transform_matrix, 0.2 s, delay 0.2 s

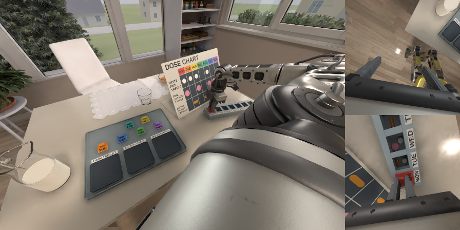R 251 -566 800, 0 -1 -100, -82 57 -1, 13. L 219 341 1106, 0 0 -100, 0 -100 0, 110. Base. Head -48 46. Camera 91 -56 1235, 47 -52 -71, -74 -67 0
right matrix: -0.566 -0.824 0.004 0.251 -0.824 0.566 -0.010 -0.566 0.006 -0.009 -1.000 0.800; gripper: 0.013
left matrix: 1.000 0.000 0.004 0.219 0.000 -1.000 -0.004 0.341 0.004 0.004 -1.000 1.106; gripper: 0.110
base: 0.000 0.000 0.000
head: -0.839 0.800

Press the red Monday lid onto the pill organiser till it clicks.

right matrix: -0.566 -0.824 0.001 0.251 -0.824 0.566 0.006 -0.567 -0.005 0.003 -1.000 0.793; gripper: 0.010
left matrix: 1.000 0.000 0.001 0.221 0.000 -1.000 0.000 0.337 0.001 0.000 -1.000 1.107
